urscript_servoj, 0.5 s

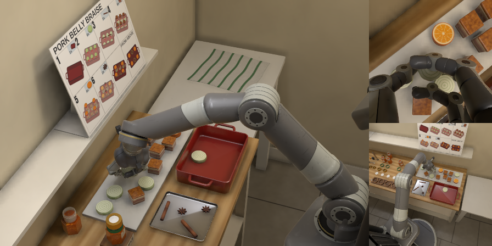R joints -19 39 6 81 -46 55 141, 748 192 81, 37 -20 -91, -40 -92 4, 50, tips 0 -36 176, 30 -21 141, 0 37 180, -30 -21 141. Torso joints 676. Base. Camera -219 1076 1376, 48 -59 -65, -78 -62 -1
servoj([-0.3327, 0.6844, 0.1002, 1.4197, -0.8111, 0.9684, 2.4547])
rq_move(172)
set_thumb([0.000, -0.036, 0.176])
set_index([0.030, -0.021, 0.141])
set_middle([0.000, 0.037, 0.180])
set_ring([-0.030, -0.021, 0.141])
set_torso([0.676])
set_base([0.000, 0.000, 0.0000])

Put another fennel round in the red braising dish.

servoj([-0.1941, 0.4637, 0.0943, 1.6855, -0.7276, 0.8492, 2.3670])
rq_move(197)
set_thumb([0.000, -0.034, 0.176])
set_middle([0.000, 0.033, 0.180])
set_base([0.000, 0.000, -0.0001])
